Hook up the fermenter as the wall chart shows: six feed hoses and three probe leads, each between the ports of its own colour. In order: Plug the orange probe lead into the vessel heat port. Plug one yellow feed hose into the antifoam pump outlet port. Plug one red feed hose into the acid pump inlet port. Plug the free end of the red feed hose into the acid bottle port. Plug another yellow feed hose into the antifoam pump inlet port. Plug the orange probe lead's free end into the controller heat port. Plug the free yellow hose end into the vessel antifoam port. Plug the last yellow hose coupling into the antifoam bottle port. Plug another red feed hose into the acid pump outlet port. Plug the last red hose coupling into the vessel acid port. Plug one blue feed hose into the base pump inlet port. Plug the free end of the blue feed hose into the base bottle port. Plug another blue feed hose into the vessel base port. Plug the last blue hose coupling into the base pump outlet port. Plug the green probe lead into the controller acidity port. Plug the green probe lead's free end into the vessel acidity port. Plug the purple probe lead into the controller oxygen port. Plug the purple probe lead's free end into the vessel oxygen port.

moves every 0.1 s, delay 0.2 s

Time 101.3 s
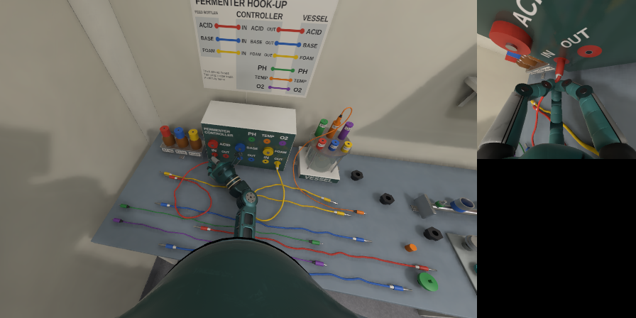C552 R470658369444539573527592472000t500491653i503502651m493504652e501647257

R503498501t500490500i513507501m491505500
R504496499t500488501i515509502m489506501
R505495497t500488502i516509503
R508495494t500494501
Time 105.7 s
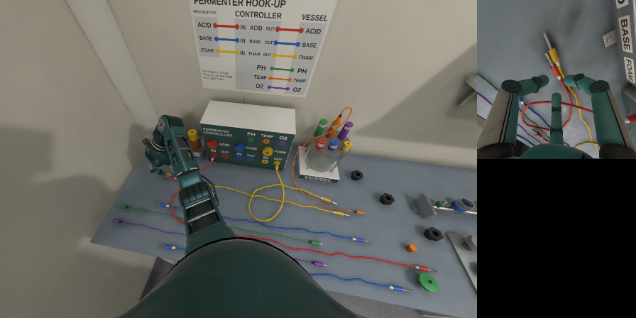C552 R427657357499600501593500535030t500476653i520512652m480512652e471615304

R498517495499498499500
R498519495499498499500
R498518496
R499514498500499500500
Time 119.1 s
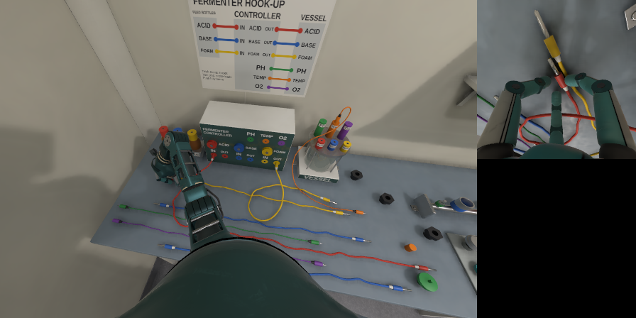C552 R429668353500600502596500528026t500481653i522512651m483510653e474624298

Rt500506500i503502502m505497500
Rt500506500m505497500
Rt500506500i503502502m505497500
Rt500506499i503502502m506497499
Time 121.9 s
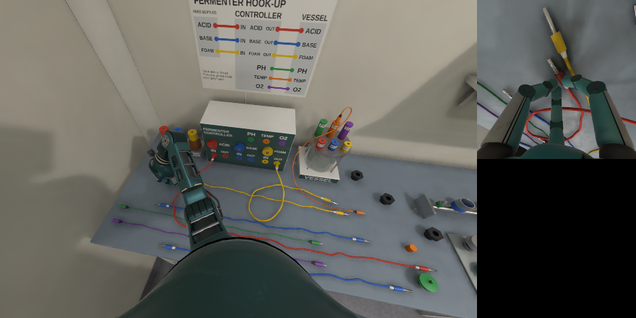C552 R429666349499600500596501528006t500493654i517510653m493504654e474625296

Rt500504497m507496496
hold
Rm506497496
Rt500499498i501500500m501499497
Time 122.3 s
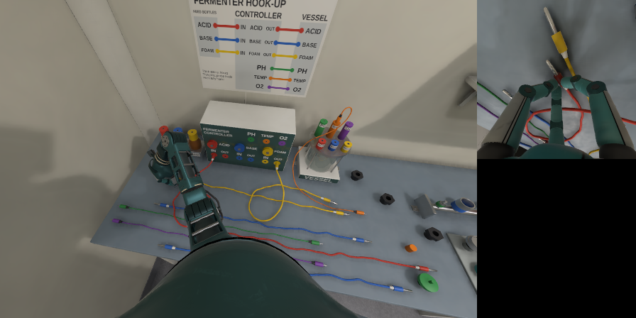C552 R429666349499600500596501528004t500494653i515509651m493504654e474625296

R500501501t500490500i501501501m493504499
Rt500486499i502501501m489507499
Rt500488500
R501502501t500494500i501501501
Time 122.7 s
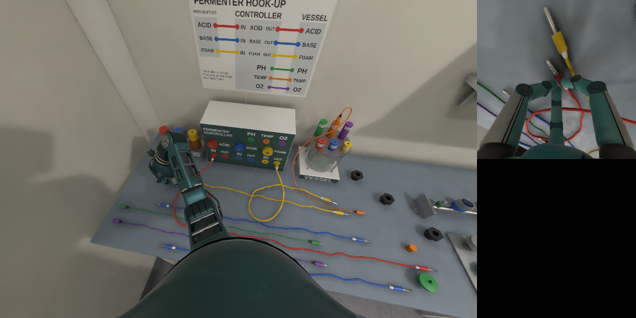C552 R429666349499600500596501528008t500491652i516509651m492505653e474625296

R501503502
R501505502
R501506502500499500500
R503506500500494500500t500501500m501499500
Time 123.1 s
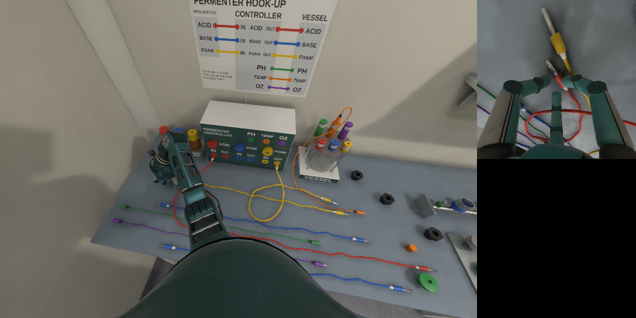C552 R429667350499600500596501528024t500479652i517510652m482510652e474624297

R503503499500490500500
R502502497500493499500
R501503496
R500505497
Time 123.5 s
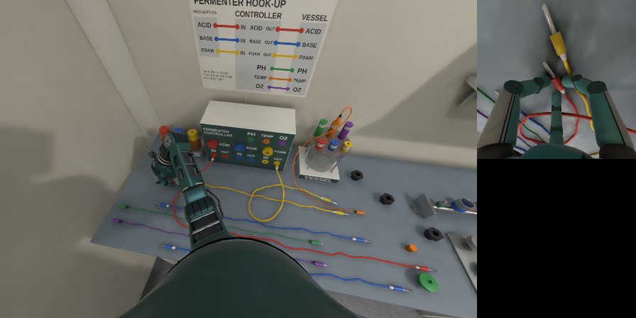C552 R430669350499600500593501536023t500480652i517510652m483510652e474624298

R500506498
R500507498
Rt500504500i496498500m504498500
hold
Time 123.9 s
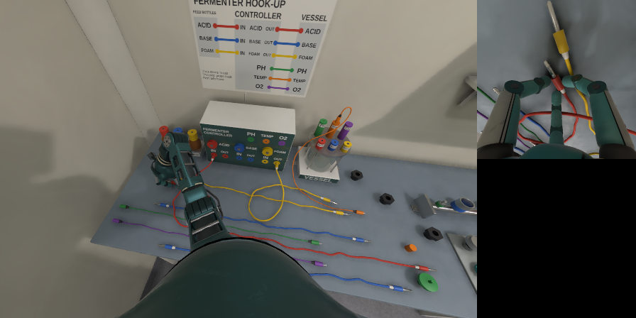C552 R430669350500600501593500538023t500480652i517510652m483510652e474624297

Rt500504500i496498500
Rt500499500i501500500m504498500
Rt500503499i495497498m504498498
Rt500509496i488493494m510494494
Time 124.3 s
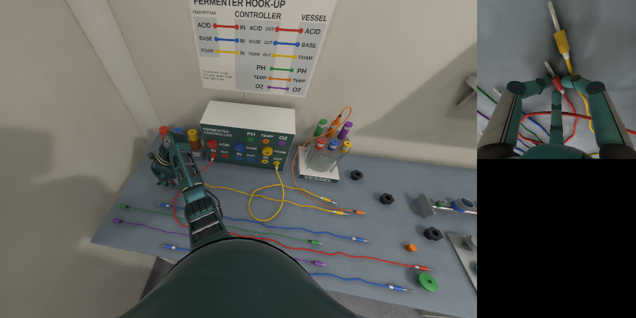C552 R430669350500600501593500538017t500483652i516509653m486508652e474624298

Rt500514493i481489489m516491490
Rt500513494i481489489m516491490
Rt500510495
Rt500510495
Rm515491491
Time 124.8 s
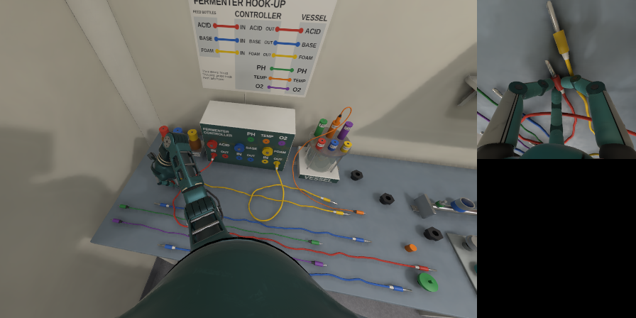C552 R430669350500600501593500538011t500488650i515509651m489506651e474624297

hold
hold
R501502498
R501496498
R500487499
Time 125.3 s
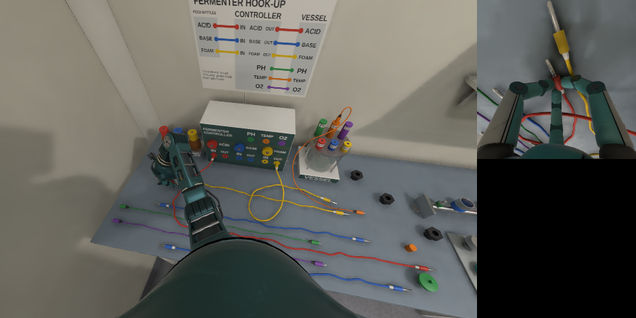C552 R430669350500600501593500538011t500489650i515509651m490506651e474624297

R500477500
R500480500i480489489
R500491500
hold
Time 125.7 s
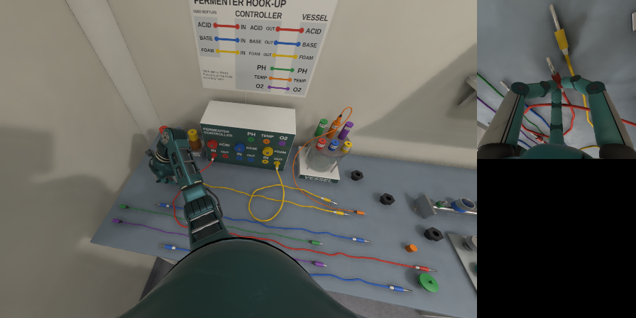C552 R430662349500600500593500538007t500492648i515509652m492505650e474623298

hold
R498498500501497497500t500508496i477487486m516491489
R496496500503494493500t500511494i474485483m519489486
R494493502506492490500t500511493i473485482
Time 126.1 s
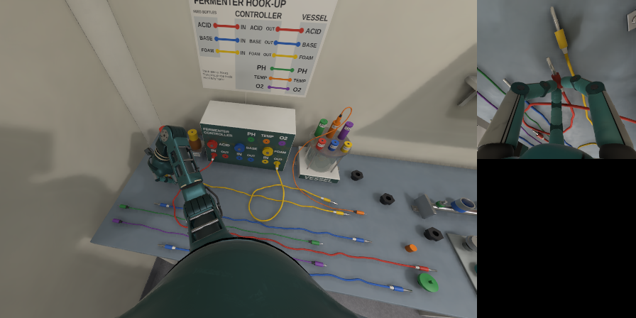C552 R430661349500600500593500538007t500492648i515509652m492505650e473623298

R492490506507491488500t500511493m519489485
R491485511508490487500
R490481515509490488500
R490478517510491488500
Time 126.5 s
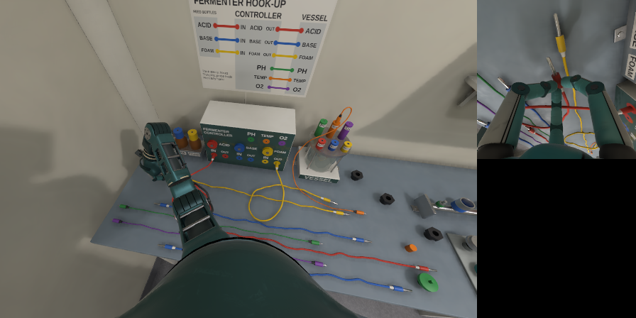C552 R428658351516598510585481549006t500493648i515509652m492504649e467619300

R490476518511492488500
R490475518511491488500
R491476518511491488500
R492478518511490489500
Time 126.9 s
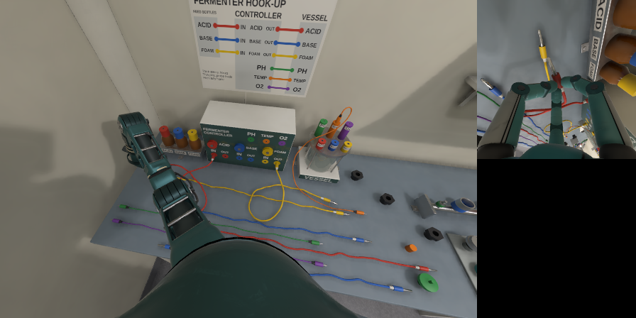C552 R424649358529592525575461554006t500493648i515509652m492504649e457609302

R494480517510490489500
R495483515509490488500
R495486513509489488500
R497490512508488488500
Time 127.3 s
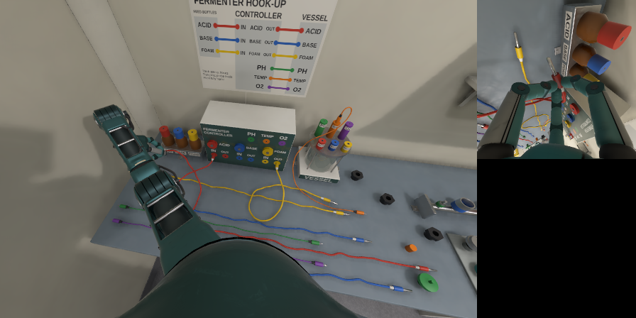C552 R421638368541579546555439556006t500493648i515509652m492504649e450600302

R498494511507488488500
R499496511507488488500
R499498510506488489500
R499500509506487489500
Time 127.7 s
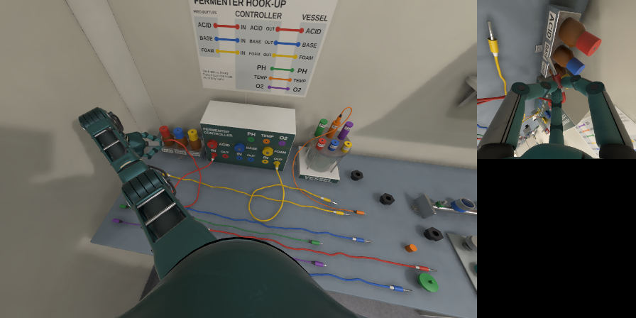C552 R420634374544565562532424556006t500493648i515509652m492504649e445596301

R500500509506487488500
R500499509506487488500
R500498509506487488500
R500495510506487488500
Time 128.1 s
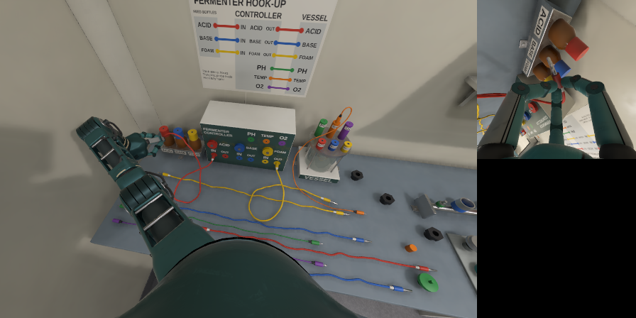C552 R420633378541551576507415553006t500493648i515509652m492504649e444598298

R499493511507488489500
R499490513508488489500
R499488514508488489500
R499485515508488489500
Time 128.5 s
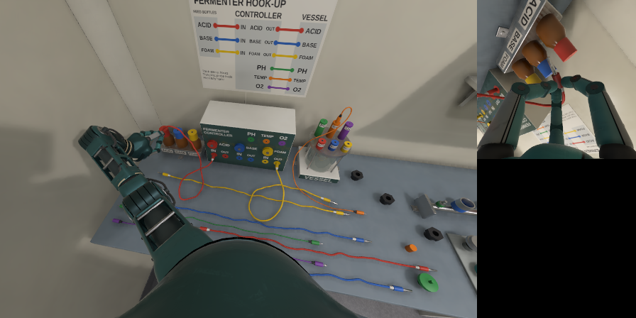C552 R419630383532536587483412543006t500493648i515509652m493504649e444602296

R498483516508489489500
R498485517509489489500t500510494m520490486
R498487518509489489500
R498492519508488489500i472485481m520490486
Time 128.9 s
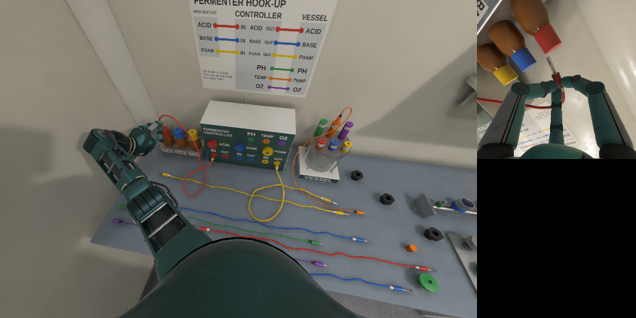C552 R418623391521521596461412528006t500493648i515509652m493504649e446605295

R498498519507488489500m519490486
R498505517505489491500m519490486
R499508513504491493500m519490486
R500506507502495496500m519491486
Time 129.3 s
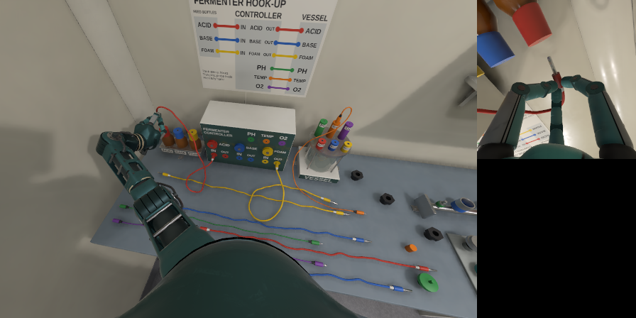C552 R416620399506508600444418509005t500493648i515509652m493504650e448607296

Rm519491486
Rm519491486
Rm519491486
Rm520491486
R500500500500500499500m520491486
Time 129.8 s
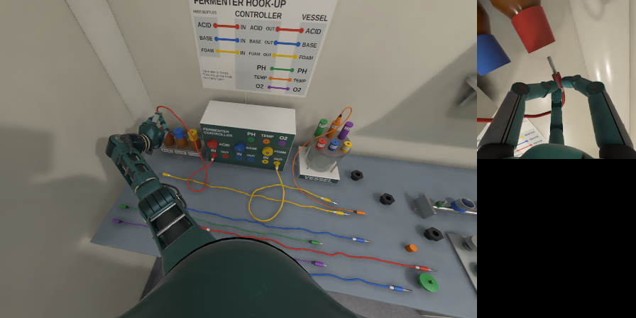C552 R416622402500505600439421504005t500493648i515509652m493504650e450609296

R500502499500500497500m520491486
R500504499499500495500m520491486
R500505499499500496500m520491486
R500505500m520491485
R500505500m520491486
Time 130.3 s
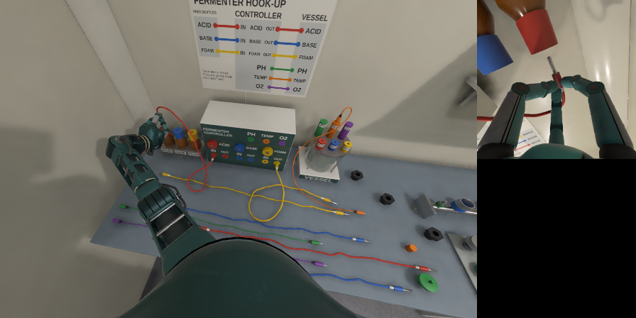C552 R416623401500506600436423504005t500493648i515509652m493504650e450608296

R500504500m520491486
R500505500m520491486
R500505500m520491486
Ri472485481m520491486
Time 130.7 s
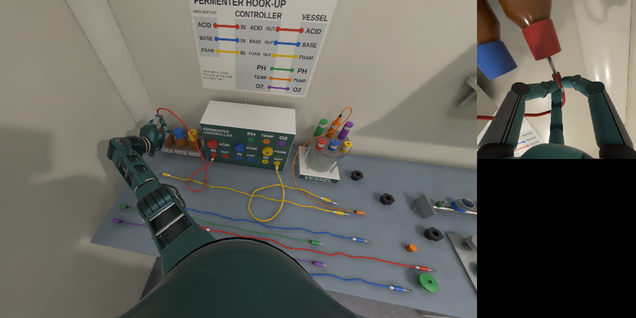C552 R416625401500506600435424505005t500493648i515509652m493504650e450608296

Ri472485481m520491486
Ri472485481m520491486
Ri472485481m520491486
Ri472485481m520491486
R500505500i472485481m520492486
R500507500i472485481m520492486
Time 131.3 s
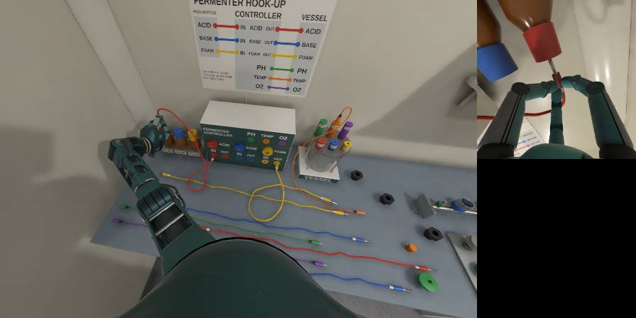C552 R416626402500505600435424504005t500493648i515509652m493504650e450608297

Ri472485481m520492486
Rt500509495i472485481m521492485
Ri472485481m521492485
Ri472485481m521492485
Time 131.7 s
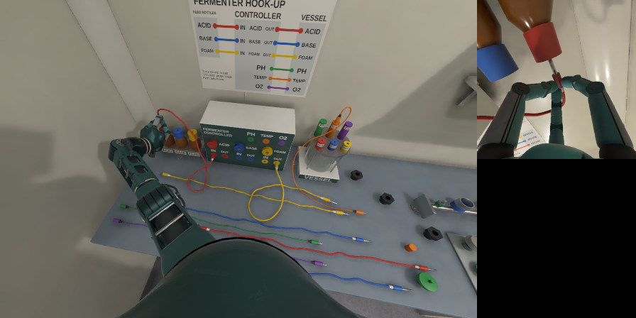C552 R416626402500505600436424504005t500493648i515509652m493504650e449608297

R500506500i472485481m521492485
R500500500496500500500i472485481m521492485
R500495500494500500500i472485480m521492485
R500494501i471485480m521492485
R500497500i471485480m521492485
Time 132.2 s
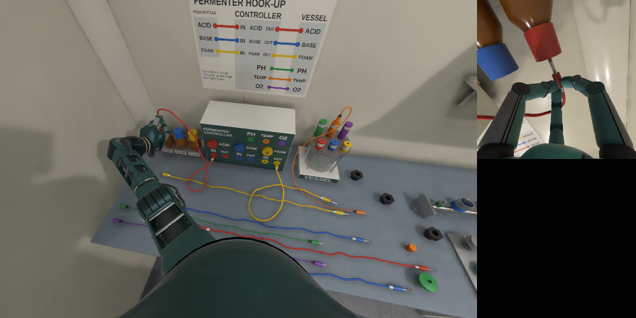C552 R416626401500508600436424506005t500493648i515509652m493504650e450608297

R500501499i472485480m521492485
R500503499i472485480m521492485
R500504500t501509494i472485480m521492485
R500505500t501509494m521492485
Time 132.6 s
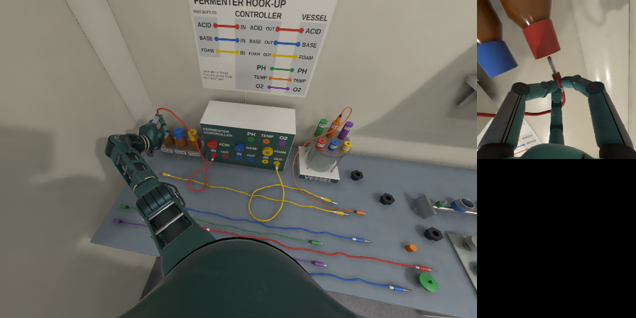C552 R416625401500510599436424508005t500493648i515509652m493504650e450607297

Ri472485481m521492486
Rt501509495i472485481m521492486
R501501500t501509495i472485481m521493486
Rt501509495i472485481m521493486
